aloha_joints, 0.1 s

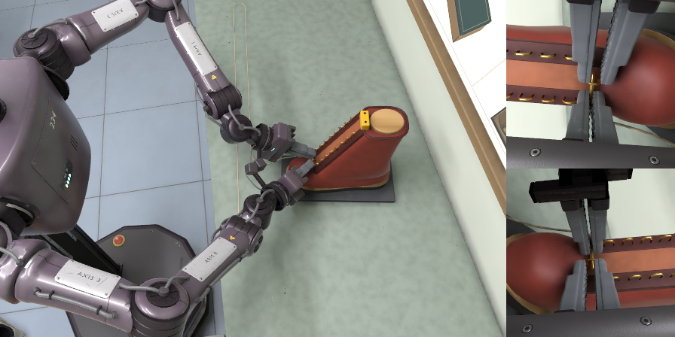R joints 80 22 -121 81 18 -11 23, 639 93 101, 61 73 -31, 48 -4 87, 8. L joints 89 41 -121 101 -5 -48 25, 650 133 99, 87 -9 -49, -48 4 -87, 3. Torso joints 713. Base. Camera 565 -500 1103, -5 51 -86, 100 -3 -8
[1.548, 0.720, -2.116, 1.764, -0.088, -0.841, 0.432, 0.02, 1.402, 0.379, -2.106, 1.411, 0.313, -0.196, 0.398, 0.07, 0.713, 0.000, 0.000, 0.000]

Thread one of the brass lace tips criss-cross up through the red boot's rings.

[1.555, 0.701, -2.124, 1.761, -0.097, -0.851, 0.454, 0.00, 1.395, 0.364, -2.103, 1.385, 0.311, -0.189, 0.404, 0.08, 0.713, 0.000, 0.000, 0.000]
